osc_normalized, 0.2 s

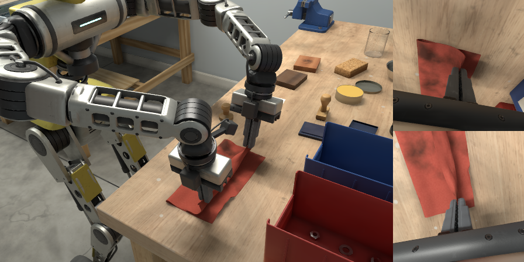R 578 -181 49, -1 18 -98, 100 1 -1, 2. L 577 25 50, -1 -24 -97, 100 0 -1, 2. Camera 850 -600 569, -46 67 -58, 84 55 -3

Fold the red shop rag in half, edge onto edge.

[0.076, -0.001, -0.114, 0.000, 0.000, 0.000, 0.93, 0.081, 0.000, -0.117, 0.000, 0.000, 0.000, 0.92]
